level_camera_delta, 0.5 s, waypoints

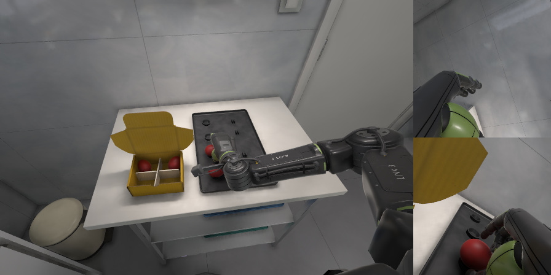R 25 519 443, -17 86 49, -8 -50 86, 34, tips 15 13 124, 15 81 126, 7 43 75, -10 40 66, -21 39 59. L -509 173 58, 50 -12 86, 80 -31 -51, 96, tips 15 12 123, 21 -106 124, 4 -106 125, -13 -107 122, -28 -104 102. Base. Head -13 46. Camera 1375, 0 72 69, 100 0 0

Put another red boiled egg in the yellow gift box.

R500501500500500500492t500505500i500494500m500500499r500501499l500500500 L499500501500500500500 B500500500 E502500
